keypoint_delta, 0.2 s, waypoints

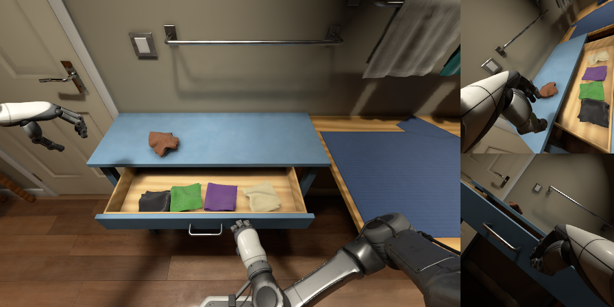R 24 656 247, -16 79 59, -21 -61 77, 0, tips 18 47 133, 25 58 135, 7 54 134, -11 55 131. L -445 370 394, 11 99 13, -63 17 -76, 47, tips 13 -19 134, 25 -82 135, 7 -82 135, -11 -83 131. Base. Head 0 47. Camera 1412, 0 73 68, 100 0 0

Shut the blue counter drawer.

R501505506499499500499499500t500501500i499498499m500501500r500500500 L499500500505500504498501498t500500500i500500500m500500500r500500500 B500500500 E499500
